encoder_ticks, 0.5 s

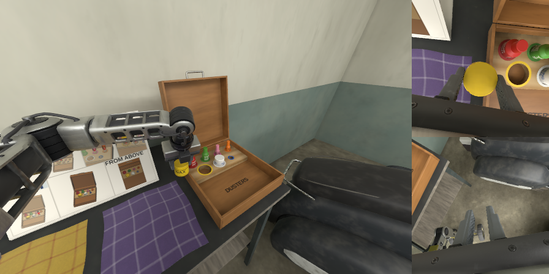R joints 120 87 -84 128 -79 101 43, 338 -340 268, 35 1 -94, 0 -100 -1, 22. L joints 88 43 -88 107 -110 96 101, 479 208 113, 26 22 -94, 63 -78 -1, 53. Torso joints 355. Base. Head 15 30. Camera 128 23 453, 84 22 -50, 25 -97 0
3414,3033,1091,3507,1146,3203,2534,22,3052,2543,1052,3268,797,3141,3201,53,355,0,0,2048,2214,2392

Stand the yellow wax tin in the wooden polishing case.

3414,3033,1091,3507,1147,3203,2535,22,3052,2328,1033,2984,780,3098,3152,43,355,0,0,2048,2213,2392
